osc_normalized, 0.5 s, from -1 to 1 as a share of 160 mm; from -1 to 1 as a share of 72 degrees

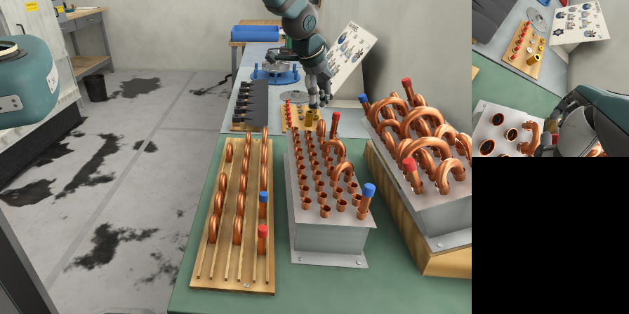R 727 -29 148, -3 -34 -94, 89 42 -18, 13, tips 17 27 106, 17 67 108, 7 43 74. Base. Camera 194 -584 468, 39 75 -53, 89 -46 -1

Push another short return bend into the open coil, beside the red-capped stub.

[-0.352, 0.452, -0.029, -0.233, 0.165, 0.645, 0.72, 0.000, 0.000, 0.000, 0.000, 0.000, 0.000, 0.000, 0.000, 0.000, 0.000, 0.000, 0.000]
